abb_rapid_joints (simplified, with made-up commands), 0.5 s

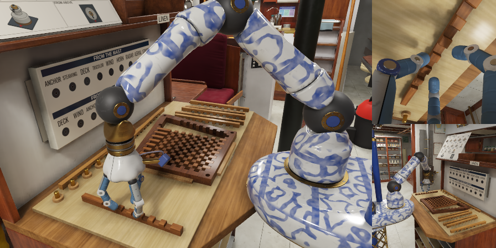R joints -9 42 38 94 -30 55 -31, 465 293 51, 0 0 -100, 3 100 0, 42, tips 0 -16 147, 31 18 146, -31 18 147. Torso joints 549. Base. Camera 143 676 487, 37 -83 -43, -92 -39 -2
MoveAbsJ [-9.2,41.8,38.1,93.6,-29.8,55.1,-30.9], v10, fine, tool0;
g_MoveTo 42.5;
Set_thumb [0.0,-15.6,146.9];
Set_index [31.1,18.1,146.3];
Set_middle [-31.3,18.0,146.6];
Set_torso [549.1];
Set_base [0.0,0.0,0.0];

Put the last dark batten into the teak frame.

MoveAbsJ [-10.1,43.5,36.9,94.0,-30.9,53.2,-30.0], v40, fine, tool0;
g_MoveTo 42.8;
Set_index [31.4,17.9,146.4];
Set_middle [-31.1,17.9,146.6];
Set_base [0.0,-0.1,0.0];
